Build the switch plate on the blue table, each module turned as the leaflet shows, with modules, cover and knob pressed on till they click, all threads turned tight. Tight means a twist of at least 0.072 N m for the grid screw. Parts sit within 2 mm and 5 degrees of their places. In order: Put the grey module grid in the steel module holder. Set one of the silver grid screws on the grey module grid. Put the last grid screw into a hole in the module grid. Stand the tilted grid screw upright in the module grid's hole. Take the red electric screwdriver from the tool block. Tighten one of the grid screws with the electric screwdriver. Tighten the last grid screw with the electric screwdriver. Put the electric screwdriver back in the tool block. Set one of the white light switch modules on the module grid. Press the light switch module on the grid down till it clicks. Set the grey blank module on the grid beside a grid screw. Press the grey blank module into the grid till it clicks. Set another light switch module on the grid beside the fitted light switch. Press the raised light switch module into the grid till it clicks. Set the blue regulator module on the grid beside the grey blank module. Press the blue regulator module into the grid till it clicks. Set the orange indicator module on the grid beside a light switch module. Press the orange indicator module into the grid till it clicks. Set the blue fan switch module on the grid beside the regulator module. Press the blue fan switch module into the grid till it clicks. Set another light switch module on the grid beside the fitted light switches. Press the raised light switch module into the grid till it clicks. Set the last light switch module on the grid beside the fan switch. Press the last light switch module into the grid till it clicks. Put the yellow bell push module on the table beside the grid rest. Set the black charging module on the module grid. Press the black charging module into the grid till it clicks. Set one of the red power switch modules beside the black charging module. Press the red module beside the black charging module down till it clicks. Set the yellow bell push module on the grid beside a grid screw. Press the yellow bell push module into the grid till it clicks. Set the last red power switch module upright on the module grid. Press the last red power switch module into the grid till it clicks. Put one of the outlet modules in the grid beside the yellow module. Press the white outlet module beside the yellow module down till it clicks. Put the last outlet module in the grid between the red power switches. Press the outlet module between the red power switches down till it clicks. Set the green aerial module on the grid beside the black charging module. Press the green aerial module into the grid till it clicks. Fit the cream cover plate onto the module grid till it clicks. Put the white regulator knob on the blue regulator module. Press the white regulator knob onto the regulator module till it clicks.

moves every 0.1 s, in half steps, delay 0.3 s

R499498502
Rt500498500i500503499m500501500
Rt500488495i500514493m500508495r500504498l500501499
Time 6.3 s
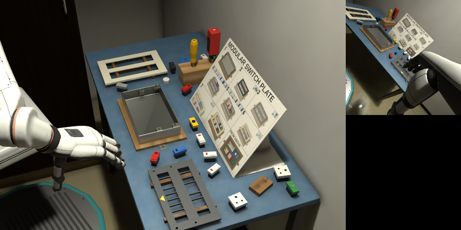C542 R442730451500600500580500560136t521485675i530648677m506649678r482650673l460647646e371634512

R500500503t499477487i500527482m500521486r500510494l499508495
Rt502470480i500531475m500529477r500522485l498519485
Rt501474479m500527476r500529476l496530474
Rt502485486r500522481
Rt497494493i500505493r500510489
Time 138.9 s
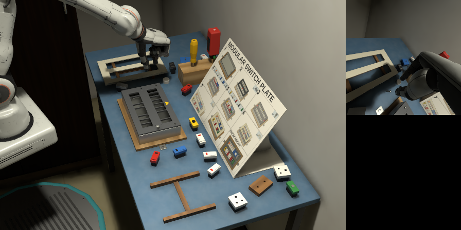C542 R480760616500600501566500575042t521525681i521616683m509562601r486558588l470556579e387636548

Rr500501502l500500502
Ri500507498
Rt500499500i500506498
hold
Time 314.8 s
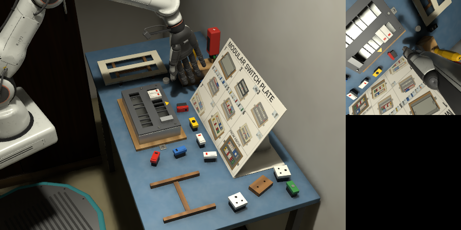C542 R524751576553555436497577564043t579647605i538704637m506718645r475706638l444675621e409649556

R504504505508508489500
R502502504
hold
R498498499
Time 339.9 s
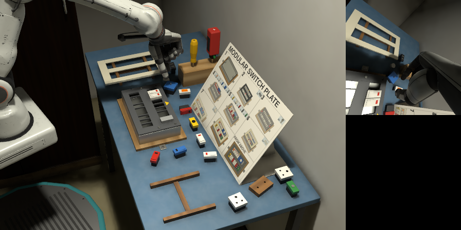C542 R495757598522596481515516598021t521537677i522596678m509562605r486557594l470556585e396639546

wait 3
R498478499t500497500i499503500
R498460499500506500500t500492500i499508500
R499450504502524497500t500489500i500511500
R501452508504540495500
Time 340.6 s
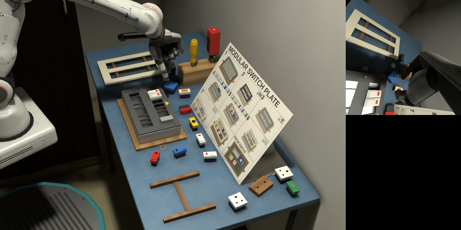C542 R495756598522596481515516598023t521536677i522597678m509562605r486557594l470556585e395639546

R502468511502544494500
R503484510502544494500
R503494510502540494500
R501494508500536493500
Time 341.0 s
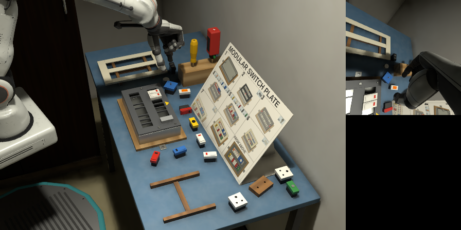C542 R496746599519596477540513591038t521525677i522608678m509562605r486557594l470556585e388636545

R500498507500536493500
R501500508500534493500
R503502510500534493500
R501504508500536493500
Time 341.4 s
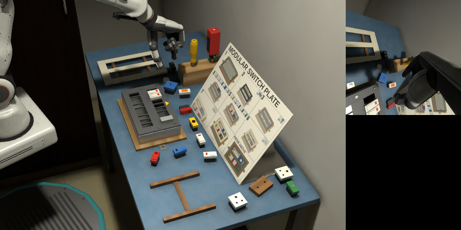C542 R496746601515595474565510575039t521525677i522608678m509562605r486557594l470556585e385635546

R501508508497538493500
R503512510496542492500
R506520512496548492500
R508528513495558489500
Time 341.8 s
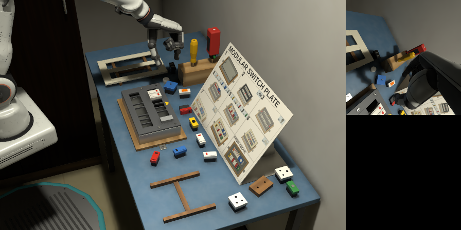C542 R497747603511595470583507555039t521525677i522608678m509562605r486557594l470556585e386636550

R508540516494570488500
R509552519491574489500
R508564516489572492500
R507584515490564493500
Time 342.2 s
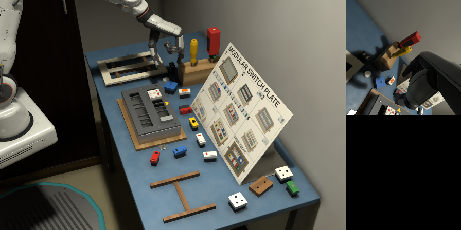C542 R498753605503594465599502513039t521525677i522608678m509562605r486557594l470556585e393642560

R505592511491550496500
R500574503494526498500
R498546499498508499500
R498520499
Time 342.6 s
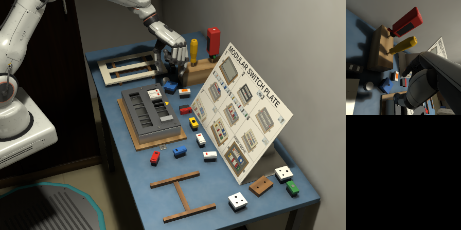C542 R499769609489592462594497466039t521525677i522608678m509562605r486557594l470556585e407659578

hold
hold
R500498497
hold
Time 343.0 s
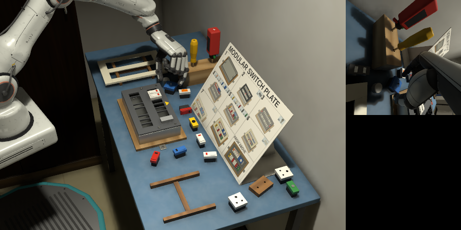C542 R499776609488591461593496463039t521525677i522608678m509562605r486557594l470556585e409663580

hold
R501498496
hold
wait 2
R498512499t500505500i499495500
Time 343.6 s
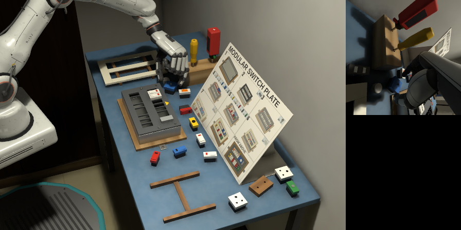C542 R499776608488591461593496463039t521525677i522608678m509562605r486557594l470556585e410663580

R498524499t500506500i499494500
R498526499t500506500i500494500
R498518499498500499500t500505500i500493499
Rt500504500i500493499
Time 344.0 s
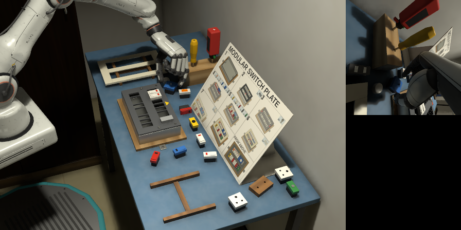C542 R499779608488591461593496463033t521529677i521605679m509562605r486557594l470556585e410664581

Rt500504500i500494500
Rt500504500i500496500
Rt500501500i500499500
Rt501509498i501491498m500500498r500501498l501500498
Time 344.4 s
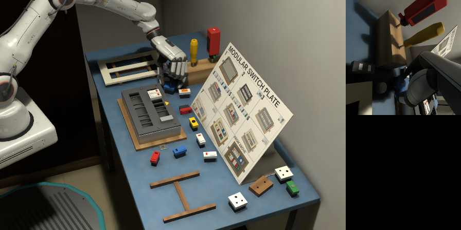C542 R499781608489591460593495463025t521534677i522598678m509562605r486557594l470556585e411665582

R500494497t501518495i502482495m500500495r500500496l501500496
R500478497t502524494i503476493r500500496
R500458497m500500495r500500496l501501496
R502424494t502524494i503476493m500500496r500500496l501501496
R505396486500496500500m500500496r500500496
R512384469502490501500m500500496r500501496l500501497
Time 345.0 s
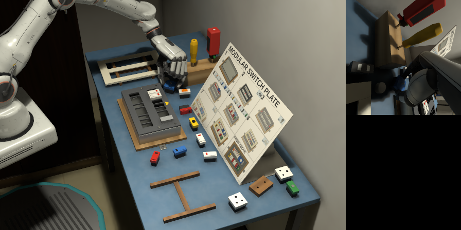C542 R499778608489591460593495463022t521536676i522596678m509562600r486557590l470556581e410663580

R519396450500484503500m500500496r500501496l500501497
R530434425499474502500m500500496r500501496l500501497
R535470404498466499500m500501496r499501496l500501497
R523496386500460500500
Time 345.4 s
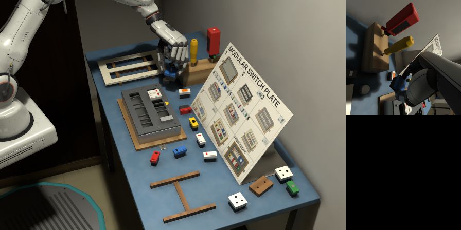C542 R501757604491591461595496468022t521536676i521596678m509562595r486557585l470557577e403652571

R501508382501458498500
R469514383501456498500m500501498r500502499l500501499
R440516392501456498500
R428520405501462498500
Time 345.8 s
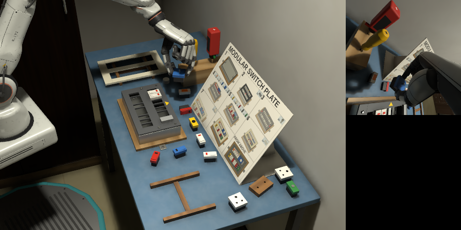C542 R508751583501591459600497494022t521536676i521596677m509563590r486558581l469558573e395641555

R430526419500468500500r499502499
R453532449502480501500
R476534475502492501500
R491524491499498502500
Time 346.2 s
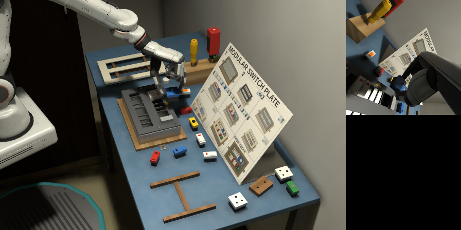C542 R496755561514591462597495525023t521536676i521596677m509564589r486560580l469559573e378633540

hold
hold
hold
hold
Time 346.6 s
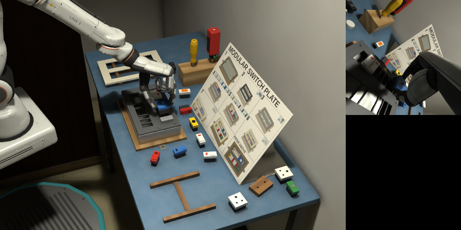C542 R492761556517591463594496533023t521536676i521596677m509564589r485561580l469559573e378633539

hold
R499500502
hold
hold
hold
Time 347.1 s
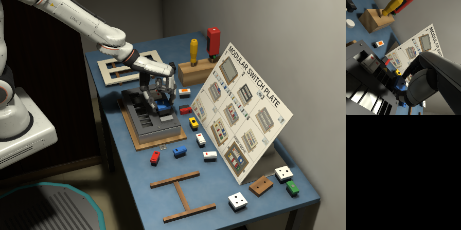C542 R492761556516591463595496532023t521536676i521596677m509564589r485561580l469559573e378633539

R502500501498502503500
R500502503493506507500
R499504504489504505500
R496502505488502499500
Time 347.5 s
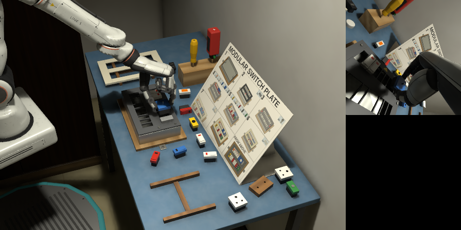C542 R492761556515591462595497532023t521536676i521596677m509564589r485561580l469559573e379633540

R496506502492500497500
R498508499
R500510500
R500508500
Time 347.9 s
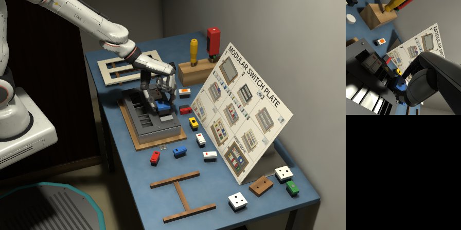C542 R491762557514588455596500530023t521536676i521596677m509564589r485561580l469559573e381634542

R498508499t501524494
R498508499
R499504502
R498500503
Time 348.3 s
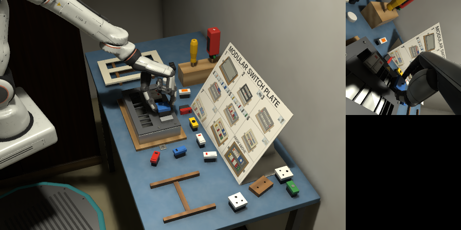C542 R492764557514588455595500530023t521536676i521596677m509564589r485561580l469559573e383634542

R498498503
hold
R498500499502500501500
R500500497504500501500
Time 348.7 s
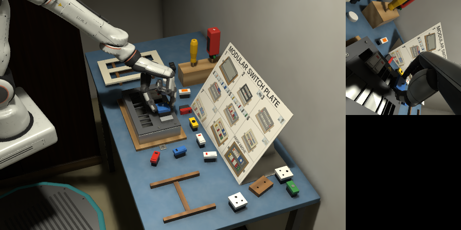C542 R491765557514588455595500530023t521536676i521596677m509564589r485561580l469559573e383634543

R501502496508500503500
R501504491512500504500
R501506491512500504500
R500508490510500503500
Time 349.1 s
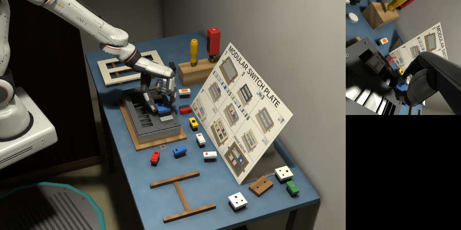C542 R491766557513590458595501530023t521536676i521596677m509564589r485561580l469559573e383634542

R499512494506500502500
R498514496
R496516499
R497516500
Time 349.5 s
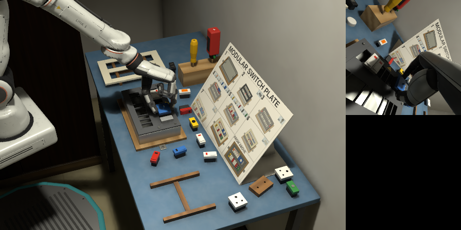C542 R492767556511593465595500530022t519536676i521596677m509564589r485561580l469559573e383634541

R497512500
hold
hold
R497494500
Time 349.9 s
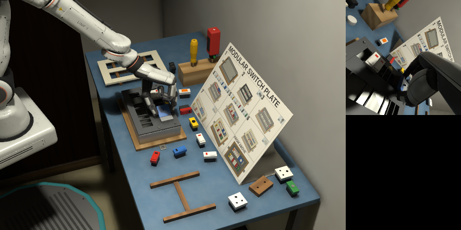C542 R492769556511593465595500530022t519536676i521596677m509564589r485561580l469559573e385635541

R496482502
R497470500
R498462499
R498468499
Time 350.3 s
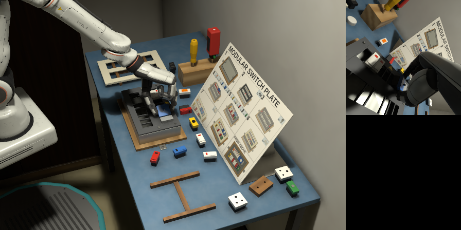C542 R492767556511593465595500530022t520536676i521596677m509564589r485561580l469559573e383634541

R498480499
R498490499
Rt504524494
hold
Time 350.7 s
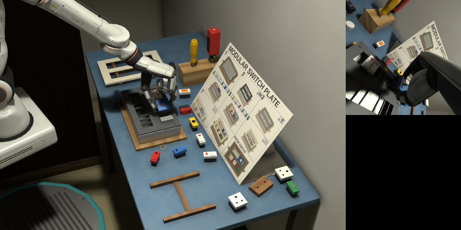C542 R492761556511593465595500530023t520536676i521596677m509564589r485561580l469559573e379633539

hold
R499502502494500498500
R498504503484500495500
R495506506476500492500
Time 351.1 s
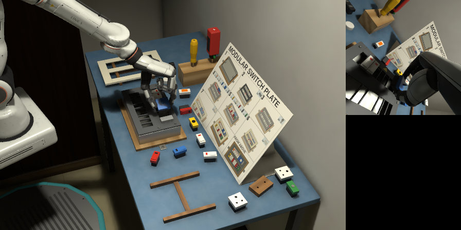C542 R492760556511593465595500530023t521536676i521596677m509564589r485561580l469559573e379633539

R497508508470498490500
R496510509467498488500
R497510510468498489500
R497508508473498490500
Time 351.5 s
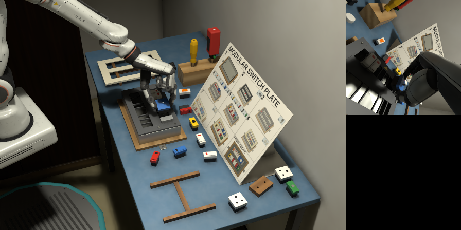C542 R491762556515585450595501530023t521536676i521596677m509564589r485561580l469559573e382634543

R498506503480500493500
R497504500488500496500
hold
hold
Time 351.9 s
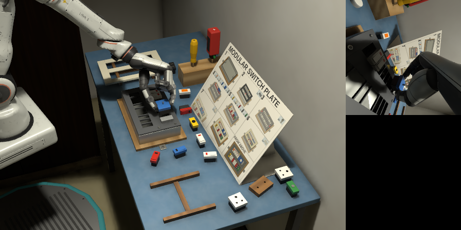C542 R491763557522572434595500531023t521536676i521596677m509564589r485561580l469559573e387636549

hold
hold
hold
R498500499
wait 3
R500502497499498502500
R501508496496494505500
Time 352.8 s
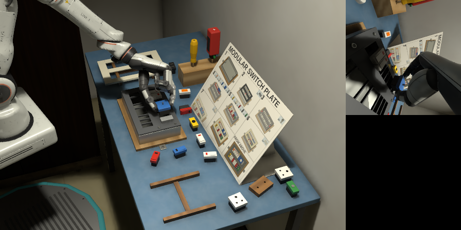C542 R492763557522571433595500531023t521536676i521596677m509564589r485561580l469559573e388637550

R501510496
R500508497
hold
hold
hold
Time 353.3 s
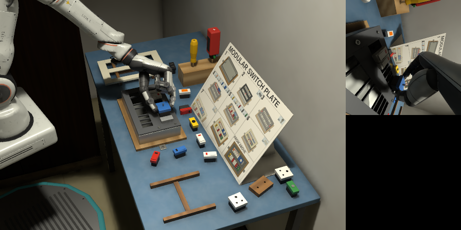C542 R492765556522570432594503534023t521536676i521596677m509564589r485561580l469559573e389637550

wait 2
R500500500
hold
R500502500
R500502500
R500506500
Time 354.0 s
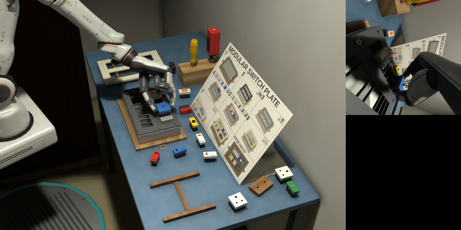C542 R492765556522570432594503534023t521536676i521596677m509564589r485561580l469559573e389638551

R498508499t501524494
R498508499
R498508499
R498510499
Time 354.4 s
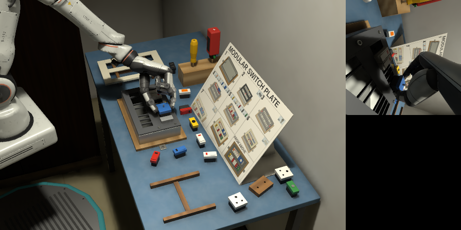C542 R492767557522570432594503534023t521536676i521596677m509564589r485561580l469559573e390638551

R498510499500500497500
R498510499
R498508499500500500500
hold
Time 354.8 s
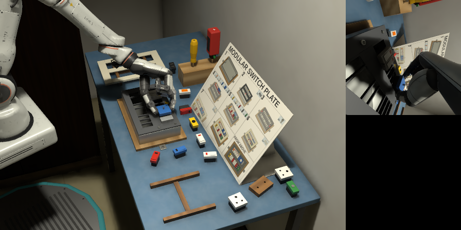C542 R492769556522570432594503534023t520536676i521596677m509564589r485561580l469559573e392639552

hold
hold
hold
Rt502518496i503482496
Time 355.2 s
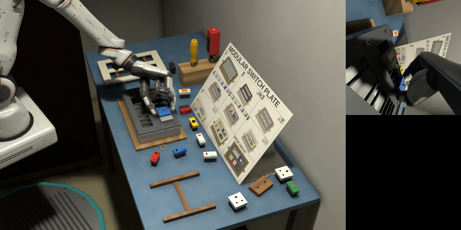C542 R492770556523570432594502534023t520536676i521596677m509564589r485561580l469559573e393639553

Rt501506499i501494499
R498496499t500499500i500501500
R498492499t500499500
R498480499t500498500i500502500
R497466498503500502500t500498500i500502500
R494458491519502509500t500494500i500506500m500499503r500499502l500499502
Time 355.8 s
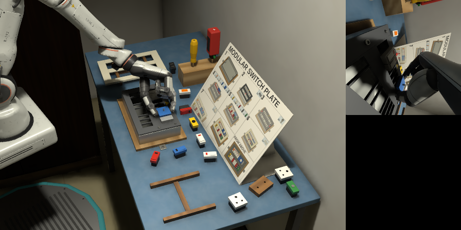C542 R492770556523570432594502534025t520534677i521598678m509564589r485561580l469559573e392639552

R489458485534502515500t501491500i500509500m500499508r500500505l500500504
R485470479541502518500t501493500m500497510r500499506l501497507
R487482481543502516500m500499510r501495506l502496506
R491490486535502513500m500500508r500496506l501497506
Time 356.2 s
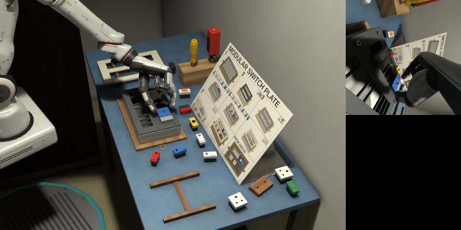C542 R491763556519576438594503533031t520530677i521602678m509563590r485560581l469559574e384635545

R493494490525502510500m500501506r500499506l501499505
R493496490520502510500r500501505l500500503
R494496491520502507500r500500503l501500502
R494498491518502506500r500500502
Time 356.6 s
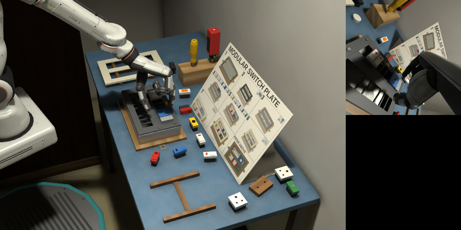C542 R488761554509592461594504533039t521525677i521608678m509561603r486556589l470555581e376632538

R493498493517502507500
R493498493515502506500
R495498494514502505500
R495500494514502508500
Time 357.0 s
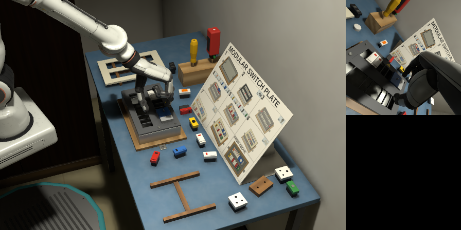C542 R486761553504597474594505533039t521525677i521608678m509562605r486557593l470555584e375632536

R495498494515502506500
R496498492517502507500
R494498491520500507500
R494498491521500508500
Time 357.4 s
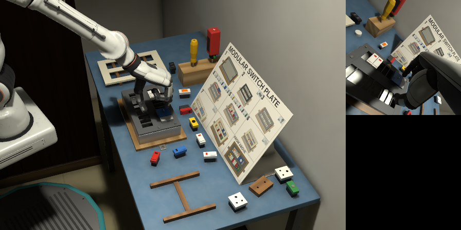C542 R485761552499599485595506532039t521525677i521608678m509562605r486557594l470555584e375632535

R491498491521502508500
R493506493521502508500
R494518491520502507500
R496526492514502505500
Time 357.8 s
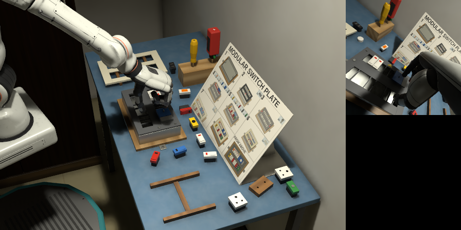C542 R484760551494600499594506532039t521525677i521608678m509562605r486557594l470555584e376632533

R498530496
R497524500502500501500
R493522500
Ri500504501
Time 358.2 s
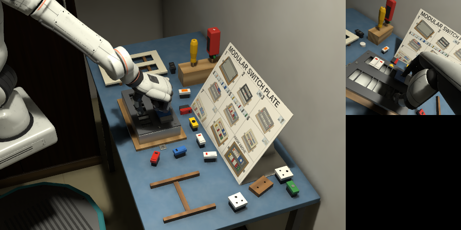C542 R483764550490599511595506531038t521525677i521607677m509562605r486557594l470555584e381633532

R492520501
Ri499505502
R492508501i499506502
R492490501
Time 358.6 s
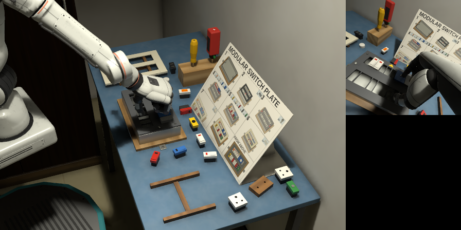C542 R484764550492599513595504531038t521525677i522605677m509562605r486557594l470555584e381633532

R496474502i499506501
R500460503i500501500
R509458519493502500500i500498499
R521458542486504495500i500497499
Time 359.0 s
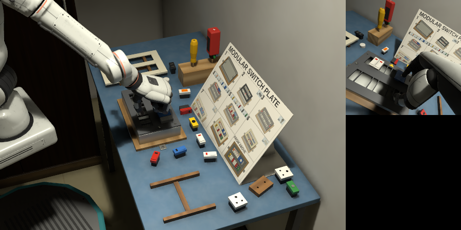C542 R483763550490599512595506531040t521525677i521610679m509562605r486557594l470555584e378633532

R529468558483504493500i500498499
R531480560483504490500
R530490554484504491500
R525496550486504492500
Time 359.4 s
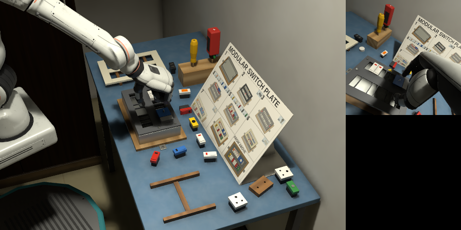C542 R486754556492600506596506529039t521525677i521609678m509562605r486557594l470555584e375632534

R523502546487504493500
R523506546489504492500
R525508548489506492500
R526512549486506492500
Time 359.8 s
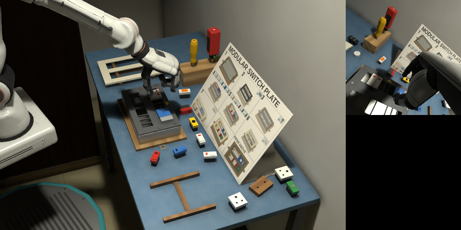C542 R493753567497600494597504526039t521525677i521608678m509562605r486557594l470555584e378633538

R528518550483506493500
R533530561481506491500
R539542573478506489500
R544554579477508488500
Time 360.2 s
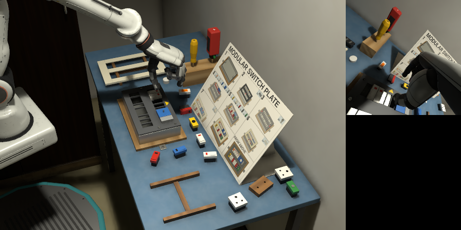C542 R499755577502599484598502521039t521525677i521608678m509562605r486557594l470555584e386635544

R546566580477508488500
R536568566480508490500
R520558537487504493500
R506538512
